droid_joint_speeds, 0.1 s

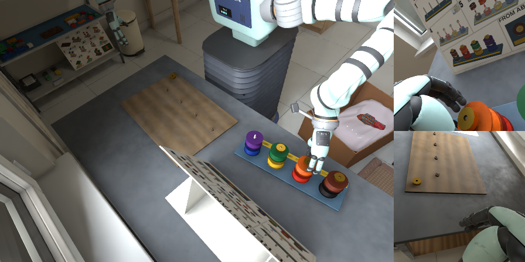R joints 40 94 -24 105 144 -94 12, 423 -366 901, -45 -3 -89, 64 69 -34, 81, tips 13 -10 103, 18 89 104, 3 90 105. L joints 94 121 -109 117 -138 48 -117, 415 557 847, 0 0 -100, -79 -61 0, 39, tips 12 -14 105, 20 -65 105, 5 -65 105. Torso joints 160. Base. Camera 873 618 1500, -38 -47 -80, -72 70 -7

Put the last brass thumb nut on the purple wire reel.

[0.01, -0.01, -0.01, -0.01, 0.00, -0.01, 0.00, 0.00, 0.000, 0.000, 0.000, 0.000, 0.000, 0.000, 0.000, 0.000, 0.000, 0.04, 0.13, 0.34, 0.05, 0.35, 0.27, -0.53, 0.52, 0.000, 0.000, 0.000, 0.000, 0.000, 0.000, 0.000, 0.000, 0.000, 0.000, 0.000, 0.000, 0.00]
